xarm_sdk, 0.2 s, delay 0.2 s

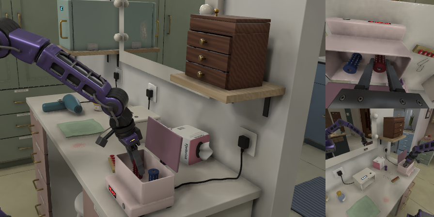R 569 398 78, 10 31 -95, -94 33 1, 32. Camera 1233 -294 594, -61 73 -31, 76 65 4
arm.set_servo_cartesian([569.4, 397.9, 78.2, 179.7, 19.0, -109.4])
arm.set_gripper_position(339)

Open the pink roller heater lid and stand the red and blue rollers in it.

arm.set_servo_cartesian([568.9, 397.6, 76.9, 179.7, 19.0, -109.4])
arm.set_gripper_position(488)
